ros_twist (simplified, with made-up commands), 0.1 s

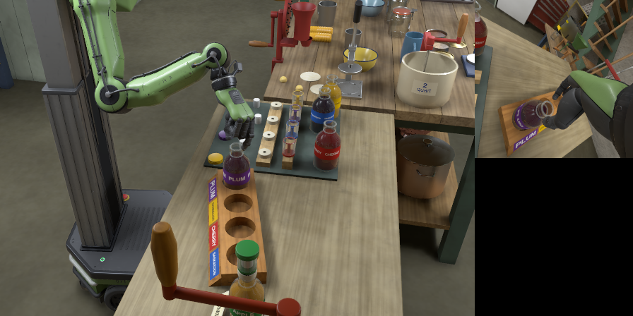R 461 -411 180, -15 -14 -98, 70 -71 0, 29, tips 16 16 124, 16 76 126, 6 44 66, -10 42 57. Base. Camera 526 -1524 941, -5 81 -59, 100 5 -1

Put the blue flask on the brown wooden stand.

twist: {linear: {x: 0.001, y: 0.000, z: 0.116}, angular: {x: 0.00, y: -0.01, z: -0.22}}
gripper: {position: 0.032}
thumb: {thumb_x: -0.005, thumb_y: 0.013, thumb_z: 0.001}
index: {index_x: 0.000, index_y: 0.000, index_z: 0.000}
middle: {middle_x: 0.000, middle_y: 0.003, middle_z: 0.016}
ring: {ring_x: 0.000, ring_y: -0.008, ring_z: 0.021}
cmd_vel: {linear: {x: 0.000, y: 0.000}, angular: {z: 0.00}}
